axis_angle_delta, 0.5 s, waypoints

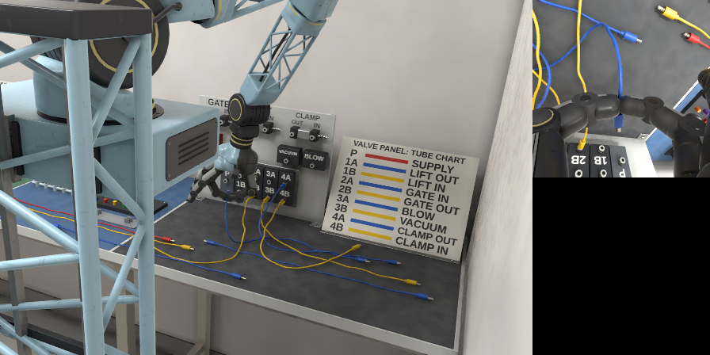R 703 113 977, 10 24 -97, -36 92 19, 0, tips 0 -12 158, 30 95 176, 0 7 160, -30 95 176. Camera -487 -442 1528, 88 33 -34, 37 -93 6

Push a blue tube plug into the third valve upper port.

position: 10.1 -4.6 -0.2; rotation: 0.05 0.10 -0.99 22.4; gripper: 0.0; thumb: 0.0 1.5 -1.0; index: 0.0 0.0 0.0; middle: 0.0 -2.4 -1.7
